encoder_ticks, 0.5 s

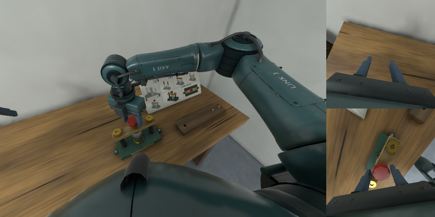R joints 99 7 -95 96 -82 85 -60, 383 54 160, 0 0 -100, -51 -86 0, 53. L joints 127 95 -119 114 -112 71 42, 450 497 207, 55 19 -81, 34 -94 1, 50. Torso joints 370. Base. Head -11 46. Camera 108 -15 499, 68 -13 -72, -18 -98 0
3175,2125,963,3144,1120,3010,1361,53,3497,3128,689,3344,768,2851,2526,50,370,0,0,2048,1928,2572

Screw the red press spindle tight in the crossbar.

3147,2125,993,3140,1095,3042,622,53,3496,3128,689,3344,768,2851,2526,50,370,0,0,2048,1929,2572
